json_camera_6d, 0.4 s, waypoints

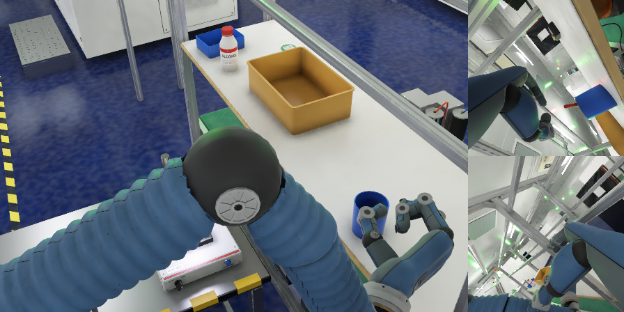R 280 167 533, -55 -46 70, 81 -49 32, 154, tips 26 -17 196, 37 167 199, 7 168 200, -22 168 194. L 308 91 992, -14 -72 68, -98 19 0, 9, tips 29 -50 176, 32 -101 178, 11 -70 119, -18 -64 106. Camera 885, -6 -77 -63
{"right": {"position": [0.280, 0.167, 0.533], "rotation": [-0.200, -0.740, -0.643, 0.811, -0.493, 0.315], "gripper": 0.154, "thumb": [0.026, -0.017, 0.196], "index": [0.037, 0.167, 0.199], "middle": [0.007, 0.168, 0.200], "ring": [-0.022, 0.168, 0.194]}, "left": {"position": [0.308, 0.091, 0.992], "rotation": [0.130, 0.666, 0.734, -0.981, 0.193, -0.002], "gripper": 0.009, "thumb": [0.029, -0.050, 0.176], "index": [0.032, -0.101, 0.178], "middle": [0.011, -0.070, 0.119], "ring": [-0.018, -0.064, 0.106]}}

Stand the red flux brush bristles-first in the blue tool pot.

{"right": {"position": [0.281, 0.168, 0.533], "rotation": [-0.200, -0.741, -0.641, 0.811, -0.492, 0.315], "gripper": 0.154, "thumb": [0.026, -0.017, 0.196], "index": [0.037, 0.167, 0.199], "middle": [0.007, 0.168, 0.200], "ring": [-0.022, 0.168, 0.194]}, "left": {"position": [0.311, 0.096, 0.961], "rotation": [0.130, 0.662, 0.739, -0.980, 0.199, -0.006], "gripper": 0.009, "thumb": [0.029, -0.050, 0.176], "index": [0.031, -0.100, 0.178], "middle": [0.011, -0.070, 0.119], "ring": [-0.018, -0.064, 0.106]}}
